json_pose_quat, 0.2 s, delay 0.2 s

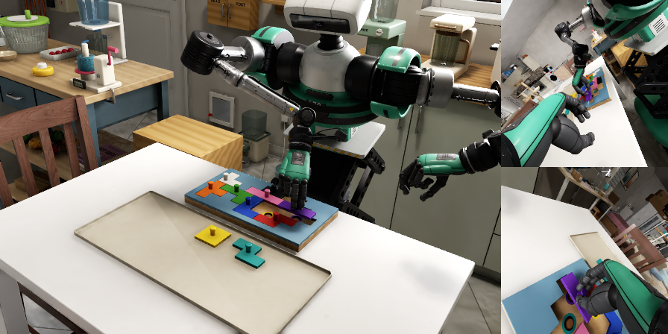R 390 88 66, 6 -1 -100, 93 38 5, 6, tips 15 35 125, 24 55 125, 6 58 126, -10 40 63, -21 39 57. L 322 363 161, 4 -28 -96, -18 94 -29, 26, tips 15 -26 124, 24 -67 125, 6 -67 126, -9 -40 66, -21 -39 59. Base. Camera 1393 571 737, -75 -47 -46, -55 84 3
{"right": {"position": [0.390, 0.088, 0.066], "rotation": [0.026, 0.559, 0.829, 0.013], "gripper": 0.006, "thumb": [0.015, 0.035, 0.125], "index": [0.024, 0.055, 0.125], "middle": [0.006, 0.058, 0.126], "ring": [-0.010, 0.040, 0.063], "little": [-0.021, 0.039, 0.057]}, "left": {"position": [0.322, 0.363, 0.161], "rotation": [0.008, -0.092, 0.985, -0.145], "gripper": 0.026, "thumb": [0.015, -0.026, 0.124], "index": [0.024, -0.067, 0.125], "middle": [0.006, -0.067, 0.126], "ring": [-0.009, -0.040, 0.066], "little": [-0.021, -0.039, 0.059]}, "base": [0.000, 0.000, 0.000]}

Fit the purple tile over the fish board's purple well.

{"right": {"position": [0.391, 0.089, 0.063], "rotation": [0.027, 0.559, 0.829, 0.013], "gripper": 0.000, "thumb": [0.015, 0.038, 0.124], "index": [0.024, 0.054, 0.125], "middle": [0.006, 0.056, 0.125], "ring": [-0.010, 0.040, 0.062]}, "left": {"thumb": [0.015, -0.027, 0.124], "index": [0.023, -0.067, 0.125], "ring": [-0.009, -0.041, 0.066]}}
